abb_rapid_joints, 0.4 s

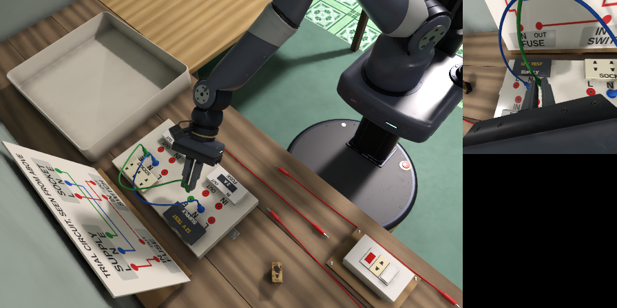R joints 25 56 78 72 30 -104, 668 -168 94, 67 22 -71, 31 -95 0, 9. Torso joints 526. Camera 827 196 853, -33 -39 -86, -70 71 -6
MoveAbsJ [25.4,56.2,78.0,72.4,30.5,-103.9], vmax, fine, tool0;
g_MoveTo 9.4;
Set_torso [526.5];

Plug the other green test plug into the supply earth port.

MoveAbsJ [25.2,56.8,77.9,74.0,30.3,-105.4], vmax, fine, tool0;
g_MoveTo 0.4;
